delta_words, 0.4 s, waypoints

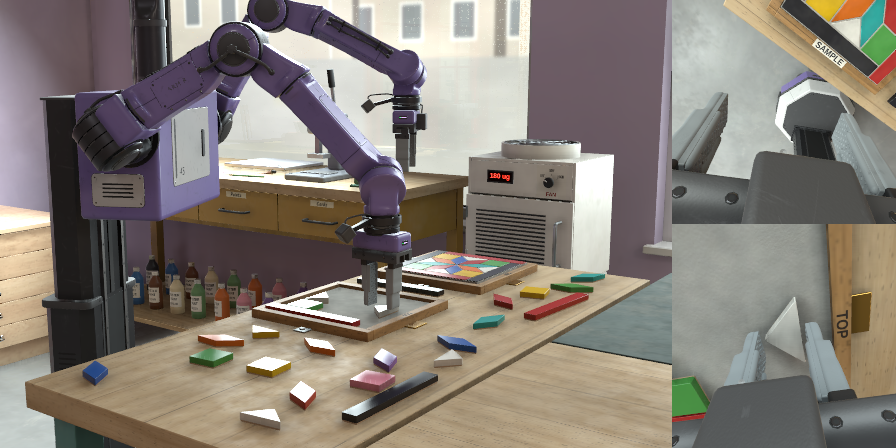R 77 409 1561, 0 100 0, 79 0 -61, 37. L 158 222 2058, 0 100 0, -22 0 -98, 94. Base. Camera 445, 0 17 99, 100 1 0

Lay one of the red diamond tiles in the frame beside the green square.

R left 49 up 25 near 150 ccw 8 open 8 L right 0 B500500500
